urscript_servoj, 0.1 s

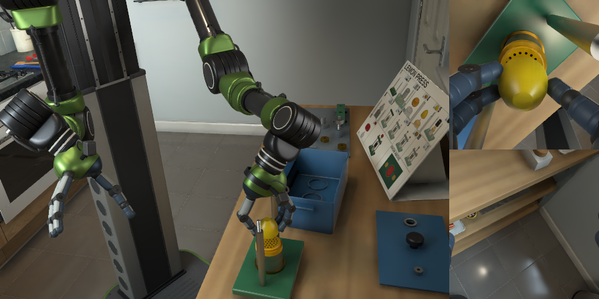R joints 34 -11 135 41 -105 53, 455 -357 253, 67 -24 -71, 1 -95 32, 126, tips 0 -75 146, 12 74 147, -12 74 147. L joints -21 38 55 40 -96 87, 615 -59 132, 0 0 -100, -45 -89 0, 38, tips 0 28 145, 12 -27 146, -12 -27 146. Torso joints 747. Base. Camera 1102 -579 707, -67 58 -47, 69 72 -9
servoj([0.5866, -0.1951, 2.3615, 0.7215, -1.8391, 0.9199]) # right
rq_move(0) # right
set_thumb([0.000, -0.075, 0.146]) # right
set_index([0.012, 0.074, 0.147]) # right
set_middle([-0.012, 0.074, 0.147]) # right
servoj([-0.3644, 0.6613, 0.9630, 0.7001, -1.6732, 1.5268]) # left
rq_move(178) # left
set_thumb([0.000, 0.028, 0.145]) # left
set_index([0.012, -0.027, 0.146]) # left
set_middle([-0.012, -0.027, 0.146]) # left
set_torso([0.747])
set_base([0.000, 0.000, 0.0000])

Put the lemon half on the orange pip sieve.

servoj([-0.3635, 0.6612, 0.9551, 0.6994, -1.6674, 1.5212]) # left
rq_move(208) # left
set_thumb([0.000, 0.021, 0.143]) # left
set_index([0.012, -0.020, 0.145]) # left
set_middle([-0.012, -0.020, 0.145]) # left
set_base([0.000, 0.000, -0.0003])
